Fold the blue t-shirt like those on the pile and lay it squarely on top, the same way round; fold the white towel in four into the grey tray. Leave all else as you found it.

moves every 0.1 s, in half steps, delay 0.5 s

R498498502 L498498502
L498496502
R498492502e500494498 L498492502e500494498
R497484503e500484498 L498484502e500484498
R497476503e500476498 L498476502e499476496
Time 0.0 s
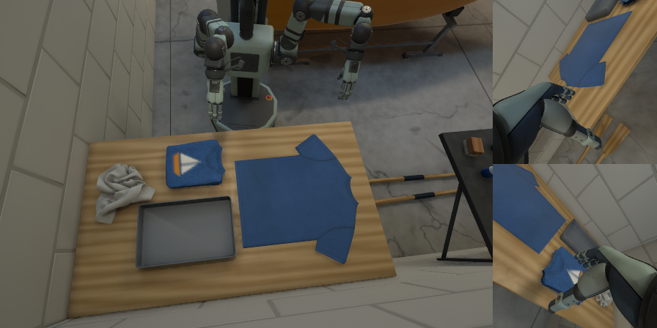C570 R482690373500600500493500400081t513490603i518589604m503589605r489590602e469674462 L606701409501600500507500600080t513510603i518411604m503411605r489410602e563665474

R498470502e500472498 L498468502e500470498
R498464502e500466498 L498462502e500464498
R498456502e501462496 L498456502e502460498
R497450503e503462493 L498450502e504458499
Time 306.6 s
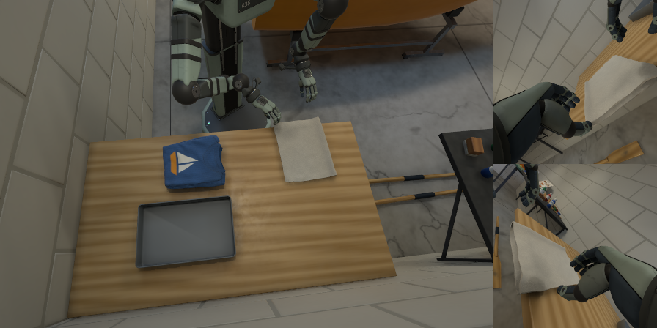C570 R537723384536588470568453443040t512513604i518565605m504566605r489565602e456668374 L576723411515588455473547584039t513486604i518435605m503435605r489435602e572627428

B501554444
B501548449
B500543455
B500538460
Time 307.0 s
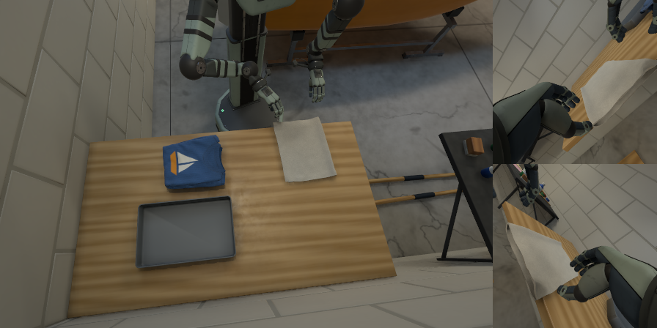C570 R541723393529588463554453430040t512513604i518565605m504566605r489565602e459668400 L585723410505588453491547588039t513486604i518435605m503435605r489435602e584627428

B500532467
B500525473
B500519480
B500513487
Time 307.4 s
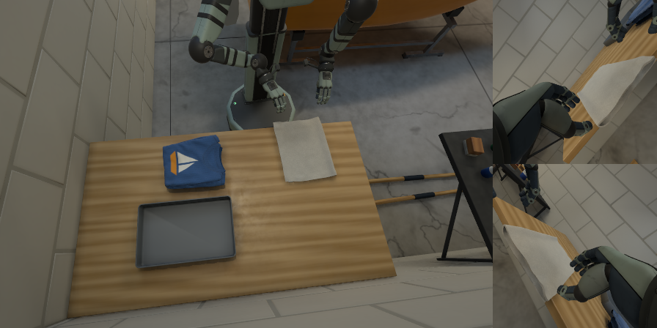C570 R544723398522588459542453423040t512513604i518565605m504566605r489565602e466668420 L591723408497588453506547588039t513486604i518435605m503435605r489435602e593627426

B500506494
hold
hold
hold
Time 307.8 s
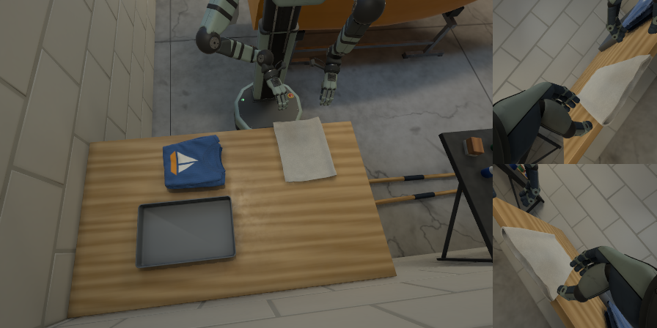C570 R547723401518588457535453419040t512513604i518565605m504566605r489565602e471668431 L594723407492588453514547587039t513486604i518435605m503435605r489435602e598627424

hold
hold
R503522497491500496500t500499500i500501500m500501500r500502500e506522515 L499522494490500502500t500501500i500498500m500499500r500499500
R502544491482500494500t500498500i500502500m500502500e511546532 L493544487481500504500t500502500m500498500r500498500
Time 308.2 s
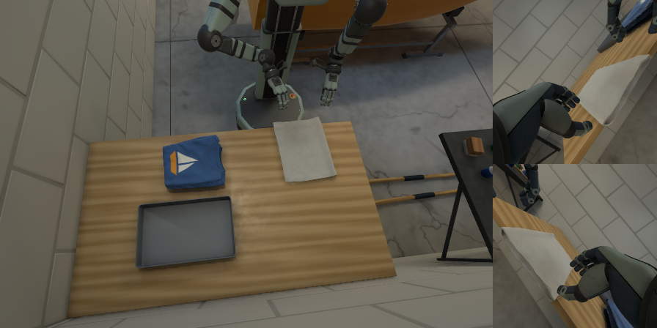C570 R547723401518588456533453418040t512513604i518565605m504566605r489565602e473668433 L594723406492588453516547587039t513486604i518435605m503435605r489435602e599627424

R500554492478502493500t500497500i500503500m500503500r500503500e515556540 L489554486479500505500t500503500i500497500m500497500r500497500
R502554489477502491500t500498500i500502500m500501500e520554541 L489554486478498503500t500502500m500498500r500498500
R503552487480500492500t500498500i500502500m500502500r500502500e521546538 L492552483480498503500t500503500i500498500m500498500r500497500
R502550483482500494500e523540536 L492550481482500504500t500502500r500499500
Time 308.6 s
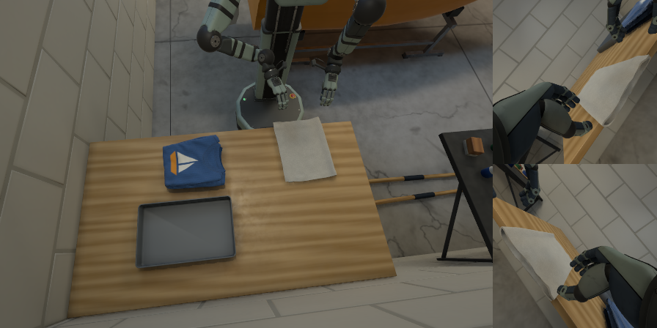C570 R547723401518588456533452419040t512513604i518565605m504566605r489566602e473668433 L594724406492588453515548586039t513486604i518435605m503435605r489434602e599627424

R501548479484500493500t500498500i500502500m500502500r500502500e526540535 L489550480482500504500t500502500i500498500m500498500r500498500
R502546481486500493500e530538532 L490546482484500502500
R502528489e521524522 L495528489
hold
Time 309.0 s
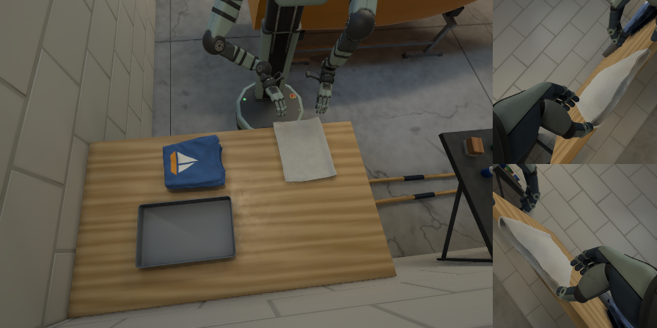C570 R547734398522580444530440426045t512511604i518568605m504568605r489568602e476678441 L592734402490580441514560579043t513489604i518433605m503432605r489432602e600643425

L500500502
hold
R500500502
hold
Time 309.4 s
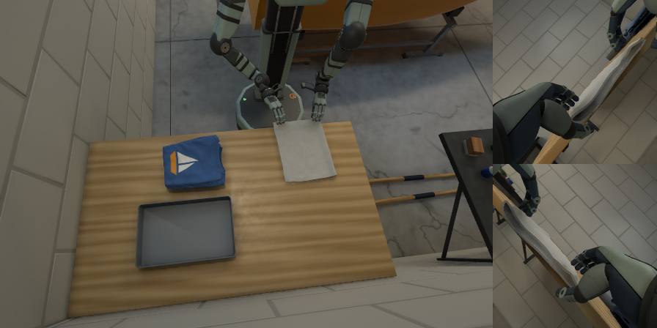C570 R547745393526571435526430434048t512509604i518570605m503570605r489570602e481687449 L589745397488571431512570570047t512491604i518431605m503430605r489430602e601658429

L500498500
L500498500498500500500
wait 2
R500498498498500500500t500499500i500501500m500501500r500501500 L500498498t500502500i500498500m500498500r500498500
R501498494 L500498492i500499500m500499500r500499500
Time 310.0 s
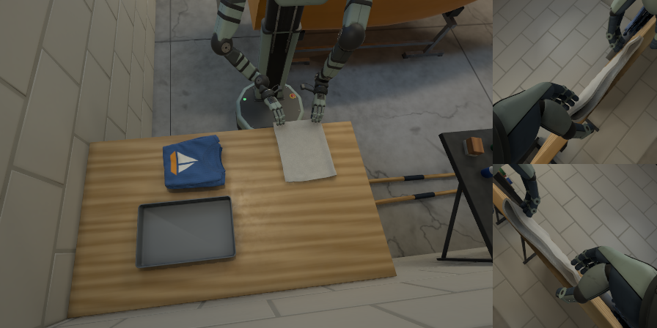C570 R548745393526571435526430434048t512509604i518570605m503570605r489570602e482688450 L589746397488571431513570570048t512491604i518430605m503430605r489430602e601659430

R502498491t500498500i500502500m500502500r500502500 L499498488500500502500t500504500i500496500m500496500r500496500
R502498489 L500500490
R503496487 L501500487
R503496485 L501498485
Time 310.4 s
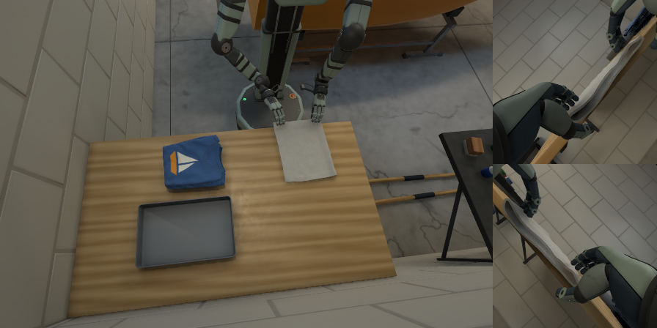C570 R548745393526571435526430434048t512509604i518570605m503570605r489570602e482688450 L589745397488571430512571569048t512491604i518430605m503430605r489430602e601659430

R503498485 L502498483
R505498485 L500498484
R505498485 L502498483
R503498485t500501500i500498500m500498500r500498500 L501498485t500498500i500502500m500502500r500502500
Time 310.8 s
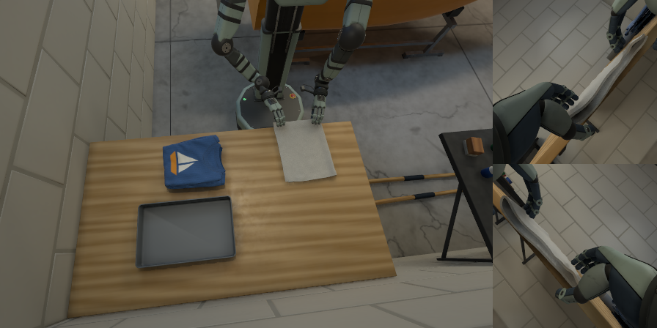C570 R548745391526571434527429435051t512508604i518572605m503571605r489572602e483688449 L589745394487571430512571570054t512494604i518427605m503427605r489427602e601659430

Rt501505500i500497500m500499500
R502496500t500502500i500498500 Lt500497500i500504500
R501496506i500498500r500496500 L501498504t500499500i500502500r500504500
R499496506t500505500i500496500m500498500r500493500 L501496506t500494500i500504500m500501500r500507500
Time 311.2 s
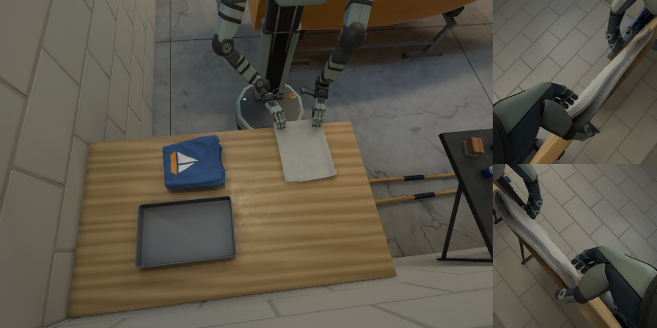C570 R548745388526571434526429435052t512507604i518572605m503572605r489572602e484687448 L589745391487571430512571570056t512495604i518426605m503426605r489426602e601658430

Rt500501500i500498500m500499500r500499500 L501498506t500498500r500501500
R499500504t500504500i500496500m500495500r500498500 L501498506t500495500i500505500m500505500r500502500
R499500506m500495500r500499500 Lr500502500
R499498506t500504500i500496500m500495500r500496500 L501498506t500496500i500504500m500505500r500505500
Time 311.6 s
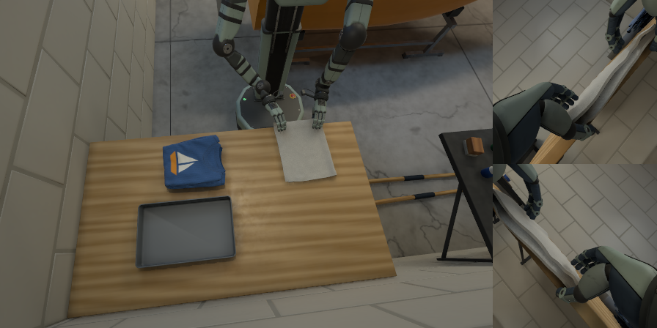C570 R549745385526571434526429435048t513510604i518570605m503571605r489571602e484687447 L589745389487571430512571570052t512493604i518428605m503428605r489427602e601658429

Rt500501500i500499500m500498500r500496500 L501498506t500496500i500503500m500505500r500505500
R499498504t500504500i500497500r500495500 L501498506t500496500i500504500m500505500r500505500
R499498504t500501500i500499500m500499500r500499500 Lt500496500m500505500
Rt500504500i500496500m500495500r500497500 L501498504i500501500m500501500r500504500
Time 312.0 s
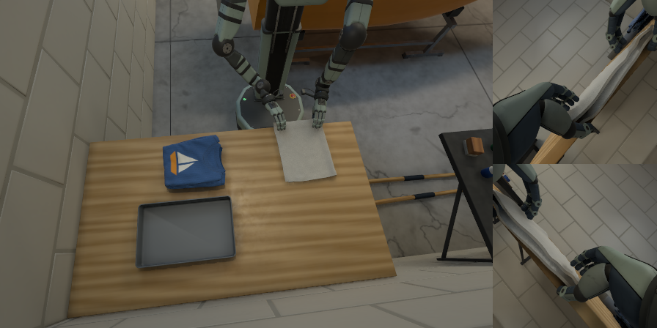C570 R548745386526571434526429435043t512512604i518567605m503569605r489567602e484687447 L589745389487571430512571570046t512490604i518432605m503429605r489431602e601658429

R501498504t500504500i500496500r500497500 L501498506t501491499i500504500m500502500r500504500
R499498506m500495500 L501498506t501484497i499508499m500504499r500504500
Rt500504500i500499500m500499500r500496500 Lt501484496i499509499m500505499r500503500
Rt501509498i500496499m500498499r500496500 Lt501487497i500508499m500506499r500504500
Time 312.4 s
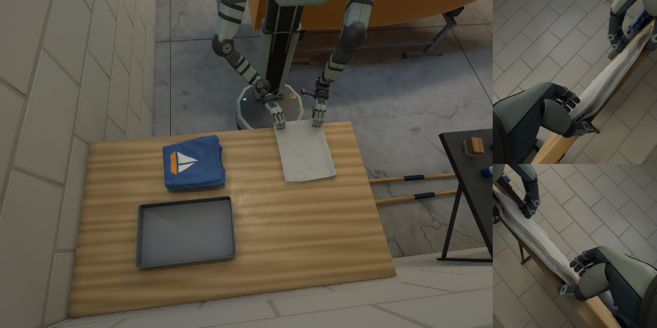C570 R548745387526571434526429435037t513515604i518564605m504565605r489563602e484687447 L589745390487571430512571570036t513485604i518437605m503436605r489437602e601658429

Rt500501500i500501500m499500500r500499500 Lt500494498i500506499m500505499r500505500
Rt500504499i500497500m500498500r500498500 Lt500501501i500503500m500503500
Rt500504499i500497500m500497500r500497500 Lt499504502i500501500r500504500
Rt500504499 Lt499505502r500504500
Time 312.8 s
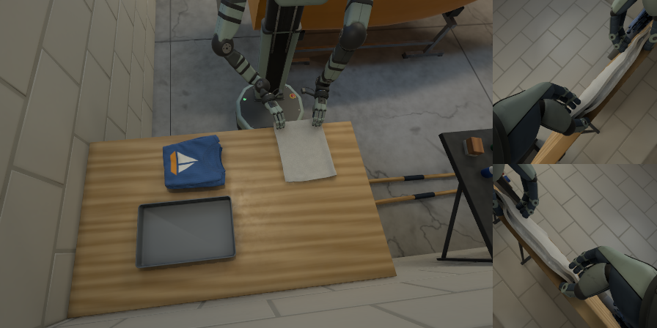C570 R548745387526571434526429435028t513519604i518559605m504560605r489559602e483687447 L589745391487571430512571570024t513477604i518441605m503439605r489441602e601658429

R500500500t500502500i500498500r500497500 Lt499505502
Rt500499500r500498500 Li500500501
Rt500498501i500501500r500498500 Lt500503501i500499501m500501501
Lr500503499
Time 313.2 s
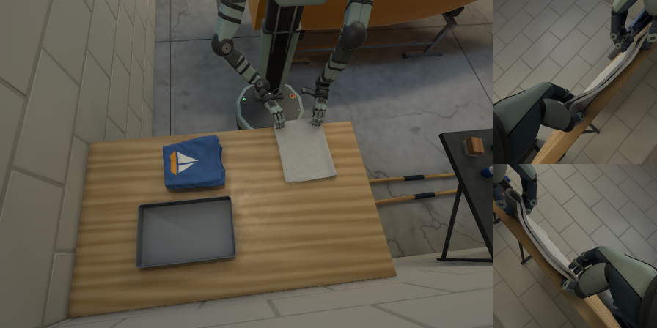C570 R548745388526571434526429435023t513523604i518558605m503559605r489556602e483687447 L589745391487571430512571570008t514467601i517447604m503444604r489446602e601658429

Rt500498501
Lm500501500
Lt500501500
R500498502t500499500r500502500 L500498502t500502500i500499500m500499500r500499500
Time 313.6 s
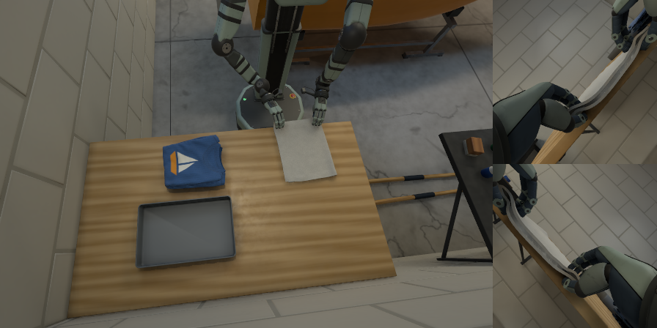C570 R548745387526571434526429435016t513527603i518555605m503556605r489553602e483687447 L589745391487571430512571570013t513472604i517447604m503445604r489448603e601658429

R500496502t500500501i500499501m500498501r500503500 Lm500501500r500498500
R501496504t500504499i499500500m500500501r500500499 L500498502m500501500r500497500
R501496504t501511497i500496499m500498499r500499500 Lr501500500
R501496504t501518494i500491497m500495498r500496500 L500496502t500494499i500503499m500502499r500504500
R501496504 Lt501488497i500507498m500504498
R501496504r500498500 L501498504t501484495i500509497m500505498
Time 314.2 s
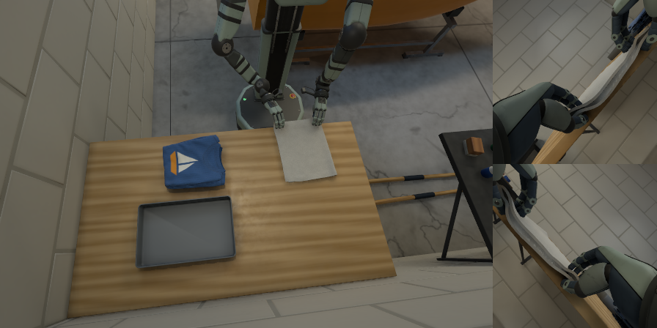C570 R548745387526571434526429435020t513524604i518556605m503556605r489553602e483687447 L589744391487571430512571570016t513475604i517446605m503445605r489448603e601657429

L503498503
R501496504r500499500 L503496503500500498500i500506498r500502499
Ri499494499 Lm500503499
R501496504t501507498m500498500 L501498504t501492497i499507498
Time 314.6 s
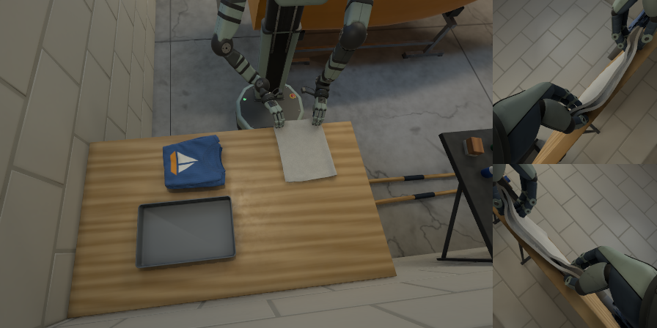C570 R548744388526571434526429435005t514535601i518552604m503553604r489551602e483687447 L589744391487571430512571570014t513473604i517447605m503446605r489448603e601657429

Rr500499500 Lm500503499
Rt501508497i500493498m500497499 Lt501491497
Rt501509497m500496499r500498500 Lm500504499r501502500
Ri500492498 Li500508498
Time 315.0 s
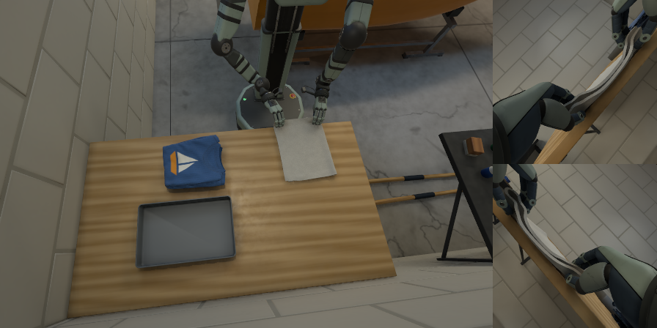C570 R548744388526571434526429435003t514536601i518552604m503552604r489550602e483686447 L589743391488571430512571570005t513466602i518450604m503448604r489451602e601657429

hold
Rr500498500
Rt501510496m500496499 Lt501490497m501504499r500502500
Ri500492497 Lt501490496i500508497
Lt501489496
Li500509497m500505498
R502486498504498501500t501511496 L502486500504500499500
R502464491509498504500 L503464493510500500500
R501448487513500505500 L501448487514500499500
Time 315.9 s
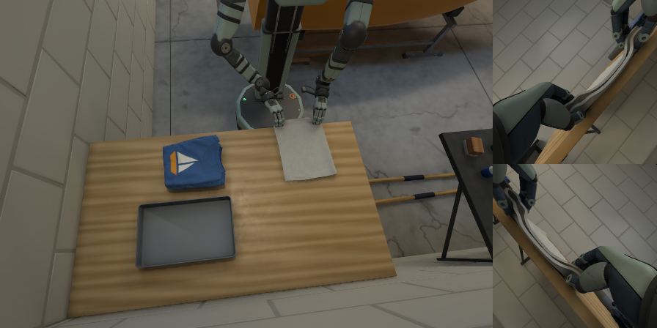C570 R548743388526571434526429435002t514536602i518551605m503550605r489548603e482686447 L589743391488571430513571569004t513466603i517450605m504449605r490453603e601657429

R501444485516500507500i499491497r500499499e461458474 L499444488516500498500i499509497r500501500
R501442485516500507500 L502442489516500496500t501489496
R503442487513500505500r500499500 L502442489516502496500
R503442487513500505500m501496498 L504444489514502499500
R504442489516500507500 L502444491514500499500r500501500
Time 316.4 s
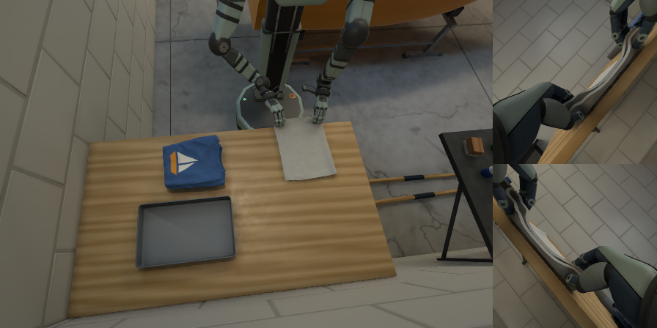C570 R548740387526573437528432433002t514536603i518551605m503550605r489547603e480683445 L590740391488573433513568572003t514466603i518450605m503450605r490454602e601652427

R503442493516498507500 L500444492516500496500
R503442493513498505500 L502442491516500496500
R503444493513500505500e475456491 L503442493516500498500i500509497m500504499
R505442493513500505500 L503442493516500498500
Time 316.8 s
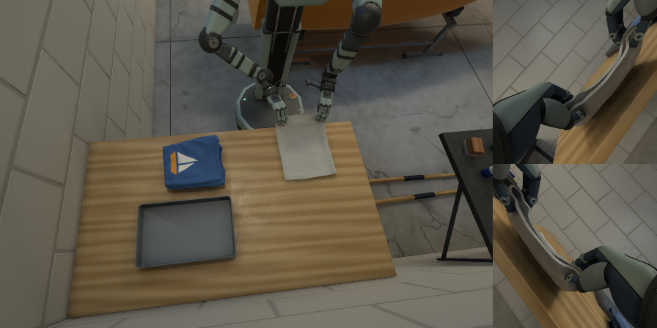C570 R548729384522581445530441425002t514536603i518551605m503550605r489547602e472674439 L590729388490581442514559579003t513466603i518450605m503450605r490455602e601634423

R503442495516500507500 L500444492514500497500t501488495
R503444495516500507500 L500444492514502497500i499509497m500504498
R503444495514498507500 L502444491516502498500
R503446495514498507500e510458473 L501442494516500498500
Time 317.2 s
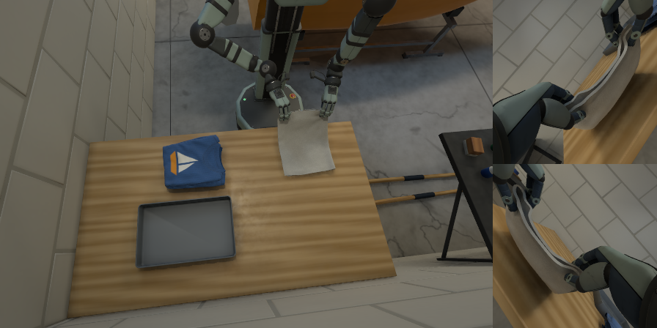C570 R548717382519587454533451420002t514536603i518551605m504550605r489546603e466663435 L590717386492587451515549586003t513466603i517450605m503451605r490455602e604617424

R501446494516500507500e523454464 L501442494516500496500i499509497r500501500
R503446493516500507500e532456462 L503444493516500496500
R501446496516500507500e533460466 L503444495514500497500t501487495
R500446502514500507500 L500444500512500499500
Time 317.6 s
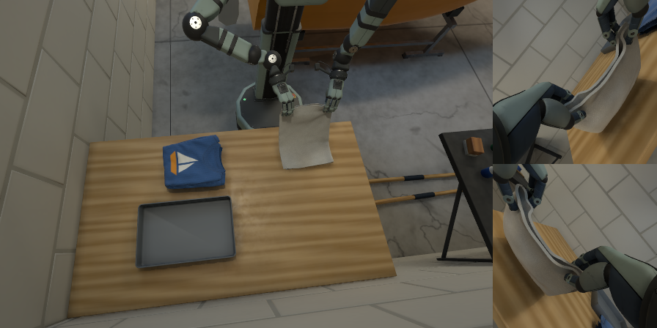C570 R549705380515592464534461415002t514536603i518551605m504550605r489546603e462654433 L590705385493592461516539591003t514466603i518451605m503451605r490455602e609601427

R499446506512500506500 L499444504510500498500i500509497m501504499
R500446508510500506500 L499446506510500498500
R500446508510500506500e520442481 L499446506510500498500
R500446508510500506500e517434486 L501446506510500498500i500510497
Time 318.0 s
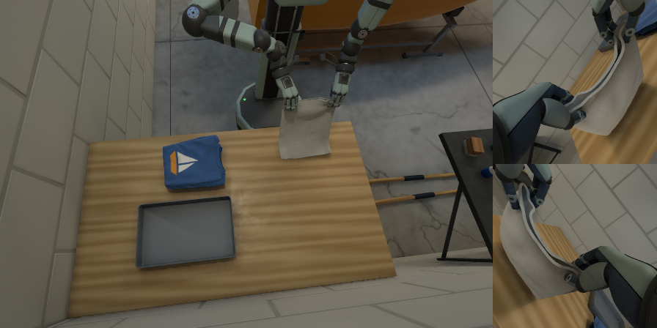C570 R549693379512596473536471412002t514535603i518550605m504550605r489546603e465645427 L590694383495596473517528595003t513467603i517451605m503451604r490456603e611587435

R499446506510500506500e518432490 L501444506510500498500m500504498
R501446506509500504500e514434497 L501444506510500498500t501486494
R502446508509500504500e513436501 L499446506510500498500t501485494r500501500
R501444506509500504500e515438503 L499444504510500498500
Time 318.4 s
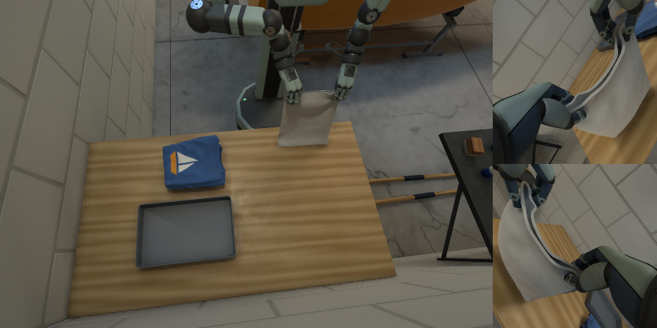C570 R549683379509598481537479410002t514535603i518550605m504550605r489546603e471635422 L590684383496598479517521596003t513467603i517451605m504452605r490456603e611577443

R499446506509500504500e514440507 L501446506510500500500
R501446506509500504500e512442509 L501444506510502500500m500504498
R501444506509500504500e513442513 L501446506510502498500
R501444506509500504500e516442515 L501444504510500498500
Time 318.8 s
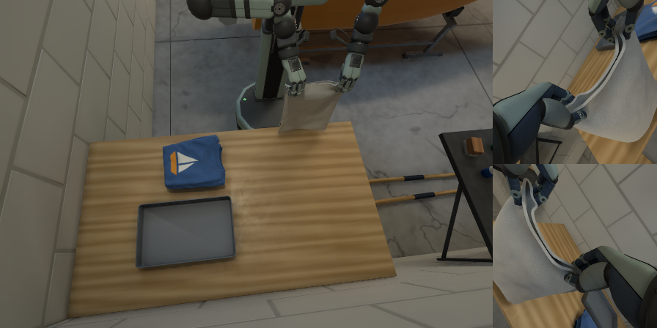C570 R549671380505599488538487408002t514535603i518550605m504550605r489546603e474621420 L590671385498599488517512598002t514468604i518452605m504452605r490456603e612569452

R499456506507500505500e513456511 L499456506508500498500
R499478506e507480505
Re504496501 L500496502
R500500500t501512495
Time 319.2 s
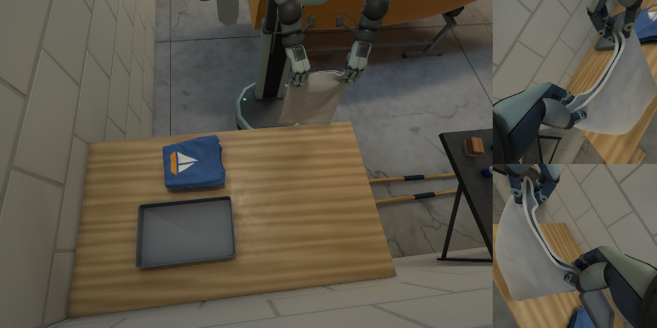C570 R548659381503600495538494408002t514535603i518550605m504550605r489546603e476608422 L590659386499600495517505598002t514468604i518453605m504452605r490457603e614563460

hold
hold
R501498506500500500500
R501498504
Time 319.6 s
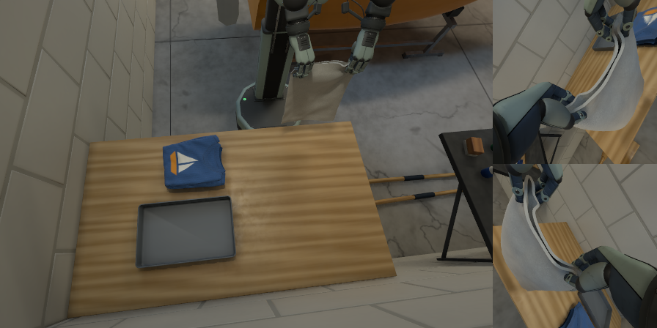C570 R548651382500600500538500407002t514535603i518550605m504550605r489546603e478599424 L590651387500600500518500598002t514468604i518453605m504452605r490457603e614561465

hold
hold
hold
hold
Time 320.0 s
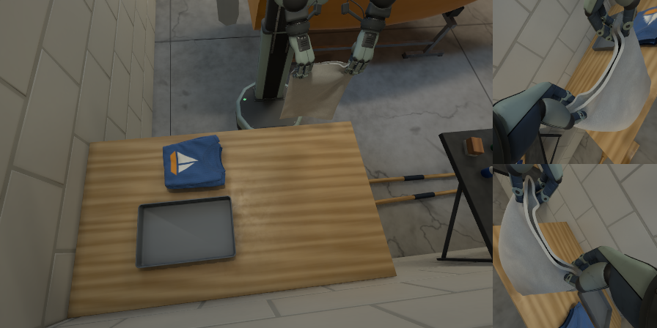C570 R548651382500600500538500407002t514535603i518550605m504550605r489546603e478599424 L590651386500600501518500598002t514468604i518453605m504452605r490457603e614561465

hold
hold
R501498504
hold
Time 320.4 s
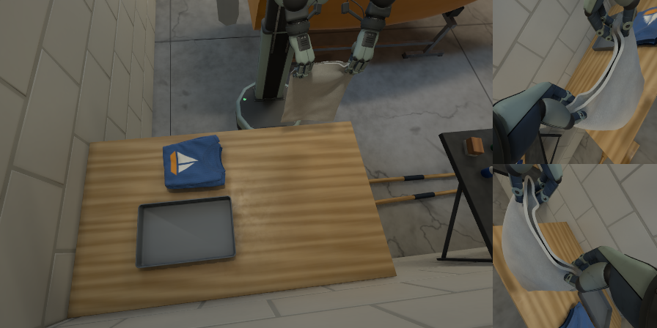C570 R548651382500600500538500407002t514535603i518550605m504550605r489546603e478599424 L590651386500600500518500598002t514468604i518453605m504452605r490457603e614561465

hold
hold
hold
hold
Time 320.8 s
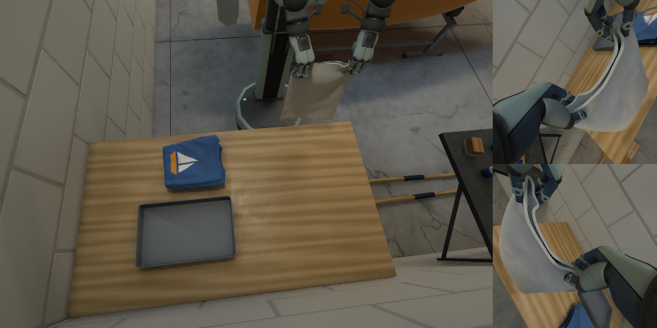C570 R548651382500600500538500407002t514535603i518550605m504550605r489546603e478599424 L590651386500600500518500598002t514468604i518453605m504452605r490457603e614561465

hold
hold
hold
hold
